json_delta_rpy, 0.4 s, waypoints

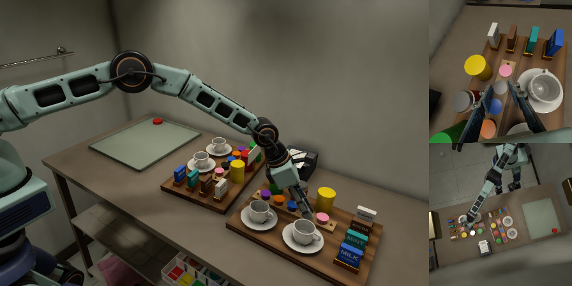R 570 -581 843, 24 -44 -86, -87 -49 0, 42. Base. Camera -111 -747 1424, 71 51 -49, 58 -81 -1

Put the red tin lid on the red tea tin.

{"arm": {"position": {"x": 3.1, "y": 8.9, "z": 64.2}, "rotation": {"roll": 0.0, "pitch": 0.0, "yaw": 0.5}}}
